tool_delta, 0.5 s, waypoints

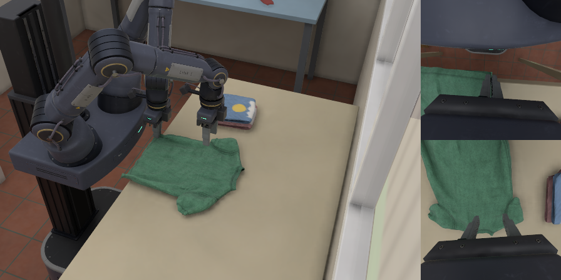R 12 887 1044, -1 100 -2, 36 2 93, 52. L -167 980 1162, -7 100 2, 36 0 93, 3. Base. Camera 996, 1 65 76, 100 -2 0

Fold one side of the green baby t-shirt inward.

R475575517503499500503 L500499500500500500497 B500500500
